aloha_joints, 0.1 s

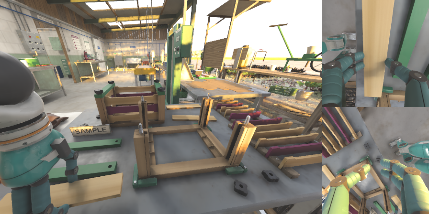R joints 79 104 -64 138 -77 80 81, 300 -322 250, 0 1 -100, -89 46 0, 20, tips 0 -19 145, 12 18 146, -12 18 147. L joints 86 59 -97 121 -107 65 86, 359 164 58, 1 0 -100, 100 3 1, 40, tips 0 28 144, 12 -30 146, -12 -30 146. Torso joints 471. Base. Head -9 25. Camera 199 -15 315, 89 -15 -42, -16 -99 0
[1.507, 1.022, -1.695, 2.109, -1.867, 1.127, 1.507, 0.32, 0.000, 0.028, 0.144, 0.012, -0.030, 0.146, -0.012, -0.030, 0.146, 1.382, 1.822, -1.115, 2.407, -1.344, 1.391, 1.408, 0.16, 0.000, -0.019, 0.145, 0.012, 0.018, 0.146, -0.012, 0.018, 0.147, 0.471, 0.000, 0.000, 0.000, -0.161, 0.437]

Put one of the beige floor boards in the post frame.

[1.612, 1.096, -1.658, 2.188, -1.740, 1.180, 1.488, 0.20, 0.000, -0.003, 0.132, 0.012, -0.002, 0.138, -0.012, -0.002, 0.138, 1.382, 1.821, -1.116, 2.406, -1.344, 1.391, 1.409, 0.16, 0.000, -0.019, 0.146, 0.012, 0.018, 0.146, -0.012, 0.018, 0.146, 0.472, 0.000, 0.000, 0.000, -0.161, 0.437]
